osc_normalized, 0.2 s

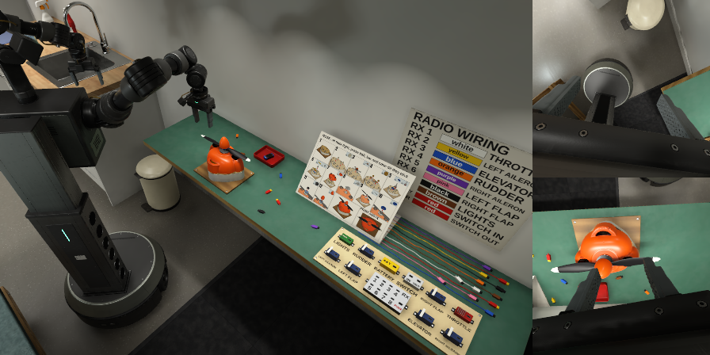R 91 -620 291, 0 0 -100, 60 80 0, 62. L 484 -41 289, 0 0 -100, 0 -100 0, 110. Base. Camera -1130 -772 1113, 72 -7 -69, -9 -100 0

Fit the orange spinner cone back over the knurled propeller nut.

done
